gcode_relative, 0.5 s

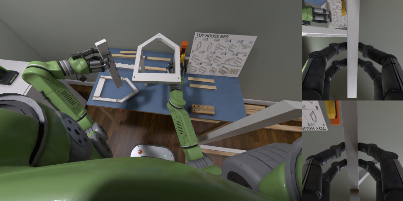R 610 -67 258, 100 7 0, -7 100 -4, 15, tips 20 -16 145, 18 14 144, -18 15 144, -18 -15 145. L 486 268 398, 69 -68 -26, 70 71 0, 10, tips 18 13 145, 18 -14 145, -18 -14 145, -18 13 146. Base. Camera 95 9 811, 43 6 -90, 13 -99 0

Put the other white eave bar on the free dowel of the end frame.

T1 G91 G1 X-0.2 Y0.7 Z-14.8 A1.2 B-0.5 C-0.3 S0.2
T1 M100 (thumb) -0.7 0.9 -0.5
T1 M100 (index) 0.0 0.0 1.3
T1 M100 (middle) 0.0 1.2 1.3
T1 M100 (ring) 0.0 0.5 -1.9
T2 G91 G1 X0.0 Y0.0 Z0.0 A0.0 B0.0 C0.0 S0.1
